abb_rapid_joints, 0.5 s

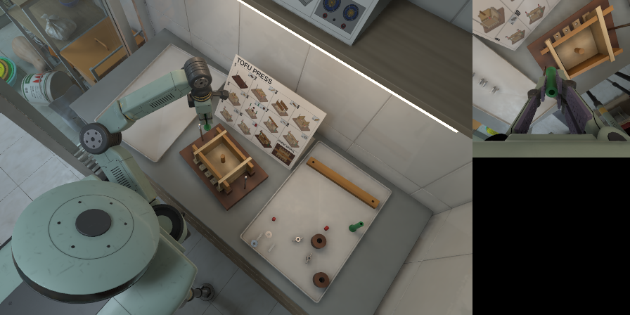R joints -82 111 62 104 61 110 9, 603 169 253, 1 -1 -100, -67 -74 0, 16. Torso joints 617. Base. Camera 234 -267 1212, 31 24 -92, 63 -77 1
MoveAbsJ [-81.6,111.0,61.9,103.6,61.1,109.7,9.4], vmax, fine, tool0;
g_MoveTo 15.8;
Set_torso [616.6];
Set_base [0.0,0.0,0.0];

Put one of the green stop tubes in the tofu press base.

MoveAbsJ [-86.2,112.4,64.6,102.2,61.5,107.7,16.3], vmax, fine, tool0;
g_MoveTo 9.8;
Set_torso [615.0];
Set_base [0.1,0.0,0.0];
